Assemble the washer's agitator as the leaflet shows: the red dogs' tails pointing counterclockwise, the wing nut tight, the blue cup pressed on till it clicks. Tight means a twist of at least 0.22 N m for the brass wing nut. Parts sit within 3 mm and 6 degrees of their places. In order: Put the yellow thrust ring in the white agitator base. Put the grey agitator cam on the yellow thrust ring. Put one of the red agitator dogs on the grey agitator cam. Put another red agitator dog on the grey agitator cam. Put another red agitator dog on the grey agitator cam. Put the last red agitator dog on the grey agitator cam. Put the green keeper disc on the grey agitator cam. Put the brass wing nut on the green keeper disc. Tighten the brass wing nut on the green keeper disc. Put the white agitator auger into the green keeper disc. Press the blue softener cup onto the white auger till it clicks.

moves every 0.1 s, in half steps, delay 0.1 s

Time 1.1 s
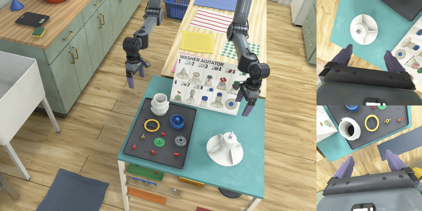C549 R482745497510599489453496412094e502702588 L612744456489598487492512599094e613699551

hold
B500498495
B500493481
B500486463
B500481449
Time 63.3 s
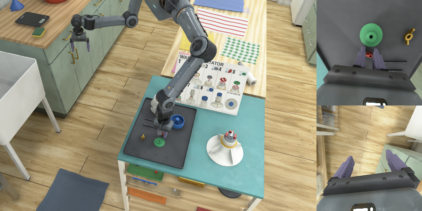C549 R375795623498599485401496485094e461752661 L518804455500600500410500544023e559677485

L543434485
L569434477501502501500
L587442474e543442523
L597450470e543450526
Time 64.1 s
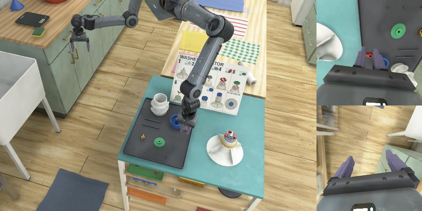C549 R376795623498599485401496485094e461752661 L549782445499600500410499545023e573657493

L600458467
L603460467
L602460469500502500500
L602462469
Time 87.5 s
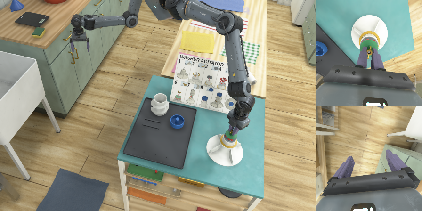C549 R376796623498599485401496485094e461752661 L604768437500600501537501407017e582656499

L500500500500612500500
L500500500500612500500
L500500500500612500500
L500500500500610500500
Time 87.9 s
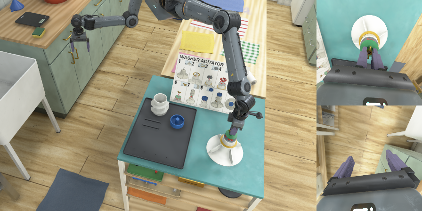C549 R376795623498599485401496485094e461752661 L604768437501600501464501407017e579652497

L499500501500610500500
L499500501500612500500
L500500500500612500500
L500500500500610500500
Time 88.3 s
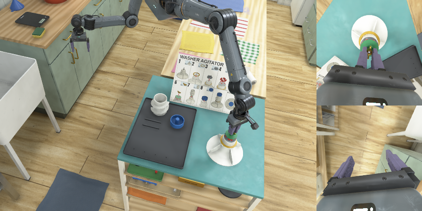C549 R376795623498599485401496485094e461752661 L604768437501600500406501465017e573650495

L500500500500610500500
L500500500500612500500
L500500500500612500500
L500500500501612499500e482508489
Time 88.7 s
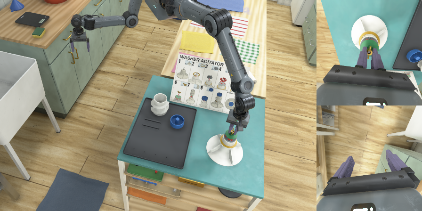C549 R376795623498599485401496485094e461752661 L604768437500600499412501548017e568650492

L500500500501612499500
L501500499500612500500
L501500499500612500500
L501502499500610500500
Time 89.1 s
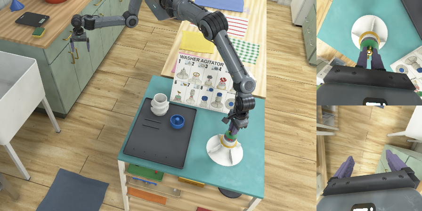C549 R376795623498599485401496485094e461752661 L604768437500600499478501598017e564653489

L501502499500604500533
L501502499500568500500
L501502499499526499500
hold
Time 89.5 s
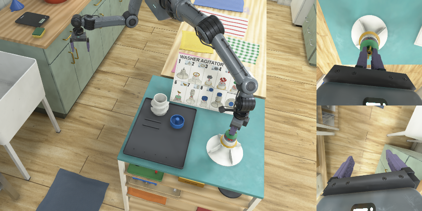C549 R375795623498599485401496485094e461752661 L604769437499600500549501587017e561656487

hold
L500500500
hold
hold
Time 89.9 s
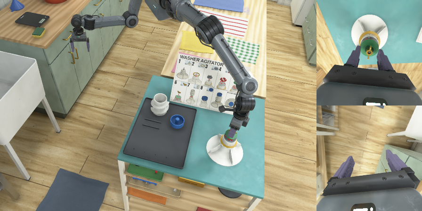C549 R376795623498599485401496485094e461752661 L604769437499600499549501587050e561656487

hold
L500500500500450500500
L500500500500400500500
L500500500500384500500
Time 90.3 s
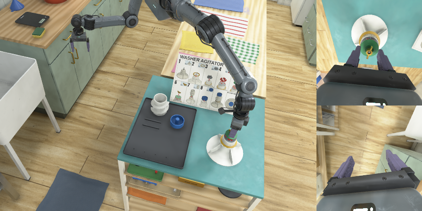C549 R376795623498599485401496485094e461752661 L604769437500600499525501597050e561655487

L500500500501384501500
L500500500501382501500
L501500499500382500500
L501498501500382500500e526486517
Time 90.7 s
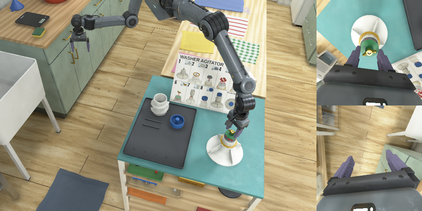C549 R376795623498599485401496485094e461752661 L604769437500600500440500580050e565653490

L500498500500382500500
L500500500500382500500
L500500500500384500500
L500500500500384500500
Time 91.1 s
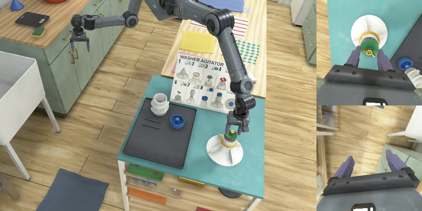C549 R376795623498599485401496485094e461752661 L604769437500600499400500491050e572650494

L500500500501384499500
L501500499501384499500
L501500499500382500500
L501500501500382500500
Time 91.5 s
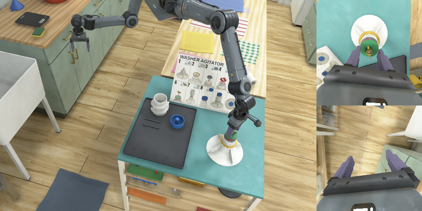C549 R375795623498599485401496485094e461752661 L604769437500600500435500424050e576651496

L500500500500384500500
L499500499500382500500
L500500500500382500500
L501500501500384500500
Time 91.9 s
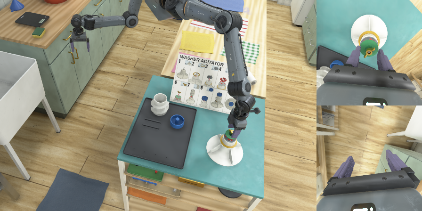C549 R376795623498599485401496485094e461752661 L604769437500600500520500402050e582655499

L500500500500384500500
L500500500501384499500
L500500500501382499500
L497500500500382500500
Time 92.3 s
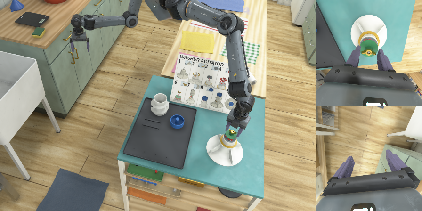C549 R376795623498599485401496485094e461752661 L604769437500600501594500465050e587661502

L500500500500382500500
L500500500500384500500
L500500500500384500461
L500500500500384500500
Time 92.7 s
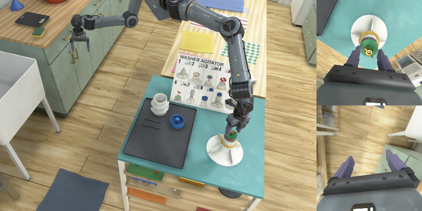C549 R376795623498599485401496485094e461752661 L604769437500600500586500551050e590668504

L500500500500392500500
L500500500500434500500
L500500500500484500500
L500500500500544500500
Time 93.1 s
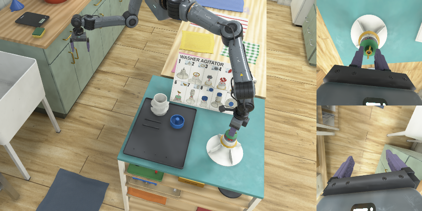C549 R376795623498599485401496485094e461752661 L604769437500600500551500586020e591671505

L500500500500594500500
L500502500500616500500
L500502500500618500500
L500500500500618500500
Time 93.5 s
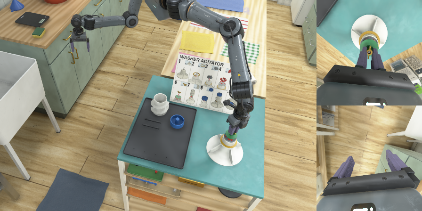C549 R376795623498599485401496485094e461752661 L604769437500600500594500535017e590667504

L500500500500618497490
L500500500499618499500
L500500500500618500500
L501500499501616499500
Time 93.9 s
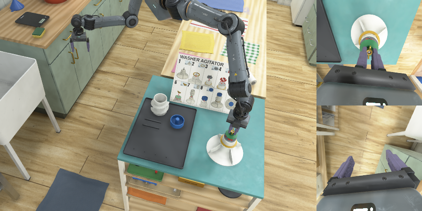C549 R376795623498599485401496485094e461752661 L604769437500600500586500448017e587660502

L501500499501616499500
L501500499500618500500
L500500500500618500500
L500500500499616499500
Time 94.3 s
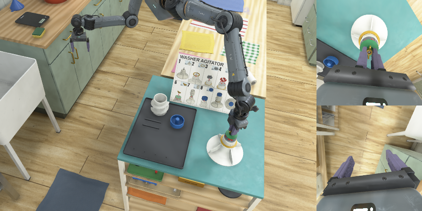C549 R376795623498599485401496485094e461752661 L604769437500600500513500401017e582655500

L501500499499616499500
L501500499500616500500
L500500500500618500500
L500500500500618500500e479496486
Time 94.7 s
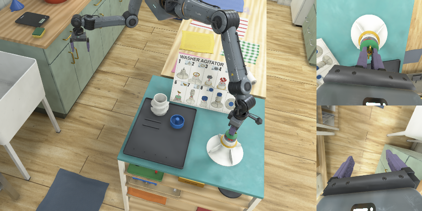C549 R375795623498599485401496485094e461752661 L604769437500600500431500428017e577652497

L500500500500616500500
L499500499500616500500
L499500499500618500500
L499500499500618500500
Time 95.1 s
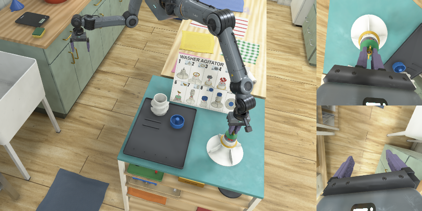C549 R376795623498599485401496485094e461752661 L604769437500600500400500509017e572651494

L500500500500616500500
L500500500500616500500
L500500500500618500500
L500502500500618500500
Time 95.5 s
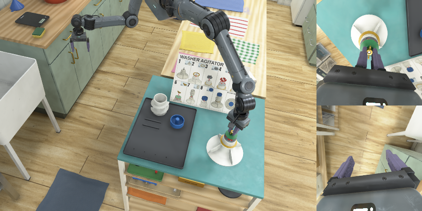C549 R376795623498599485401496485094e461752661 L604769437500600500445500583017e566652490

L500502500500616500500
L500502500500616500500
L500502500500610500533
L500502500500570500500
